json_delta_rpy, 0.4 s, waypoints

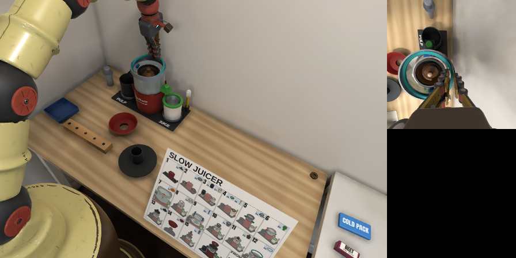R 818 68 265, 18 -2 -98, 98 -12 18, 9. Base. Camera 8 -369 904, 61 17 -78, 37 -92 9

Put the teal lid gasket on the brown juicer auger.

{"arm": {"position": {"x": 1.1, "y": 0.1, "z": -5.7}, "rotation": {"roll": 0.4, "pitch": 2.1, "yaw": 0.0}, "grip": 0.00}}
